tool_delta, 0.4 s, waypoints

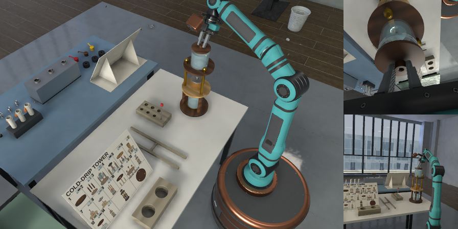R 179 850 1250, -27 91 -30, 75 0 -66, 23. Base. Camera 1340, 2 75 66, 100 -2 0

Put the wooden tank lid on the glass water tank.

R508500518500500501488
